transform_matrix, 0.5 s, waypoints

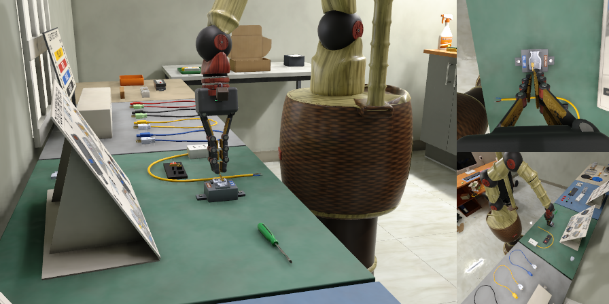R 387 379 64, -3 16 -99, 97 23 0, 5. Base. Camera 377 1470 419, -1 -96 -29, -100 1 -1
matrix: -0.223 0.974 -0.033 0.387 0.961 0.225 0.160 0.379 0.164 0.004 -0.987 0.064; gripper: 0.005
base: 0.000 0.000 0.000

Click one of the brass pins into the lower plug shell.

matrix: -0.224 0.974 -0.032 0.388 0.959 0.226 0.169 0.379 0.172 0.007 -0.985 0.053; gripper: 0.008
base: 0.000 -0.001 0.000
